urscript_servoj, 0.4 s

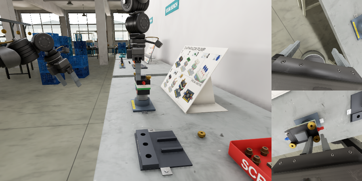R joints 93 10 -131 83 -50 8 -140, 551 -142 153, 0 0 -100, -82 -58 0, 26. L joints -6 2 -16 121 0 -90 16, 427 157 111, 40 -11 -91, -3 -99 11, 110. Torso joints 914. Base. Camera -7 -512 298, 79 54 -29, 56 -83 -2
servoj([1.6277, 0.1662, -2.2790, 1.4525, -0.8800, 0.1343, -2.4454]) # right
rq_move(194) # right
servoj([-0.1046, 0.0358, -0.2852, 2.1096, 0.0026, -1.5660, 0.2830]) # left
rq_move(0) # left
set_torso([0.914])
set_base([0.000, 0.000, 0.0000])

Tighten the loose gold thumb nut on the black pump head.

servoj([1.6672, 0.1353, -2.3689, 1.4708, -0.7939, 0.1641, -2.8615]) # right
rq_move(251) # right
servoj([-0.1044, 0.0351, -0.2845, 2.1098, 0.0027, -1.5668, 0.2821]) # left
